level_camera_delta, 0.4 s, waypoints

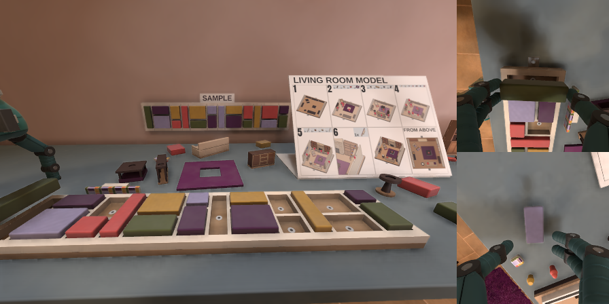R 664 158 268, 1 100 0, 41 0 91, 57, tips 0 -38 145, 12 37 147, -12 36 147. L -350 152 232, 1 100 1, -2 -1 100, 95, tips 0 58 146, 12 -54 147, -12 -54 147. Base. Camera 228, 0 33 94, 100 0 0

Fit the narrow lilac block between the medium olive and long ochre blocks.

R487522510500499500491t500505500i500495500m500495500 L501509499500500500485t500483501i500513500m500513500 B500500500
